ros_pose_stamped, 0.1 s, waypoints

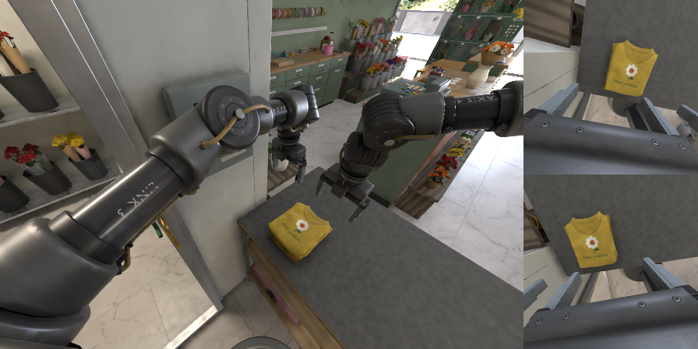R 505 -178 1108, 4 5 -100, -69 -72 -7, 110. L 640 -35 1107, -1 -6 -100, -69 -72 5, 110. Base. Camera 133 8 1559, 73 7 -68, 10 -100 0
right_pose: {position: {x: 0.5051, y: -0.1783, z: 1.1083}, orientation: {x: -0.927, y: 0.373, z: -0.010, w: 0.032}}
right_gripper: {position: 0.1095}
left_pose: {position: {x: 0.6403, y: -0.0352, z: 1.1074}, orientation: {x: 0.928, y: -0.371, z: 0.006, w: 0.030}}
left_gripper: {position: 0.1100}
base: {forward: 0.0000, left: 0.0000, turn_left: 0.000}

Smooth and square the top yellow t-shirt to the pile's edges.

finished: true
